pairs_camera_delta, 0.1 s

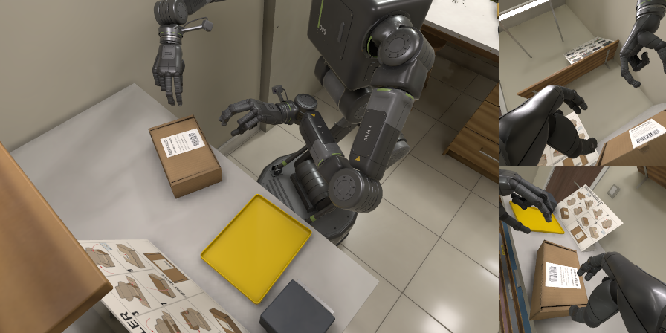R -207 -206 964, -1 76 65, -3 65 -76, 53, tips 13 13 123, 26 80 127, 5 81 126, -10 41 64, -21 39 59. L -53 -110 910, -83 55 12, 38 39 84, 51, tips 15 -14 125, 24 -80 125, 6 -80 125, -10 -40 66, -22 -39 59. Base. Camera 1664, 1 -58 -81

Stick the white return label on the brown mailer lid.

R: position x=-15 y=-22 z=+5 rotation rx=+0.1 ry=+0.0 rz=-0.1 grip=-1 thumb thumb_x=+0 thumb_y=+0 thumb_z=+0 index index_x=-1 index_y=+1 index_z=-1 middle middle_x=+0 middle_y=+1 middle_z=+0 ring ring_x=+0 ring_y=+0 ring_z=+1 little little_x=+0 little_y=+0 little_z=+0 | L: position x=+0 y=+0 z=+0 thumb thumb_x=+0 thumb_y=+0 thumb_z=+0 index index_x=+0 index_y=+0 index_z=+0 middle middle_x=+0 middle_y=+0 middle_z=+0 ring ring_x=+0 ring_y=+0 ring_z=+0 little little_x=+1 little_y=+0 little_z=+0 | base forward=+0 left=+0 turn_left=+0.0
